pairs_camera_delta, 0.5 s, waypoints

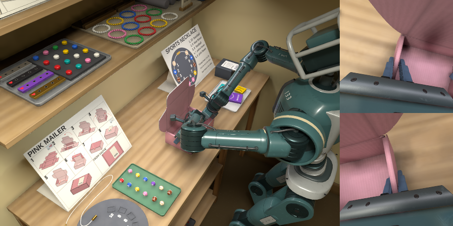R 162 33 1587, -41 49 77, 54 -56 63, 9. L 38 130 1428, -37 52 77, 52 -57 64, 16. Base. Camera 1098, 0 -75 -66

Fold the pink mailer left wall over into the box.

R: position x=+2 y=+6 z=+2 rotation rx=+0.6 ry=-1.3 rz=-0.2 grip=-2 | L: position x=-4 y=+24 z=+18 rotation rx=+1.0 ry=-2.6 rz=+1.5 grip=-8 | base forward=+0 left=+0 turn_left=+0.0
